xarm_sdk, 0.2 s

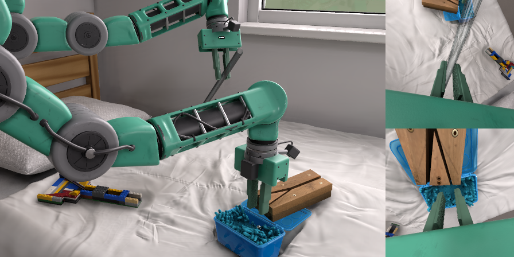R 466 -137 120, 0 0 -100, 33 -94 0, 22. L 524 185 335, -5 -42 -91, -99 13 0, 15. Base. Camera 53 -827 595, 33 88 -34, 94 -35 0
right.set_servo_cartesian([465.8, -136.7, 120.2, 179.9, 0.3, 19.1])
right.set_gripper_position(181)
left.set_servo_cartesian([524.1, 185.3, 335.2, -179.9, -24.8, -97.6])
left.set_gripper_position(121)
base.move(0.0, 0.0, 0.0)

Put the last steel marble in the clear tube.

right.set_servo_cartesian([467.0, -136.2, 108.2, 179.9, -0.2, 19.0])
left.set_servo_cartesian([524.3, 185.3, 335.3, -180.0, -24.7, -97.6])
left.set_gripper_position(0)
